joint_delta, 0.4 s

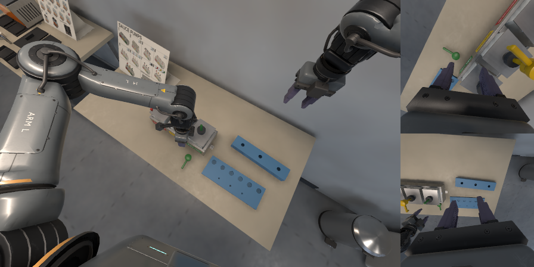R joints 125 20 -126 81 -74 35 -33, 570 -180 460, 1 0 -100, -2 -100 0, 46. L joints 93 31 -115 109 -72 -5 89, 413 169 211, -2 9 -100, 98 19 0, 60. Torso joints 513. Base. Head 19 69. Camera 213 18 871, 35 12 -93, 32 -95 0

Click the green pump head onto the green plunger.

R504499500498497504498500 L400498508487545425816500 T496 B500500500 E500499
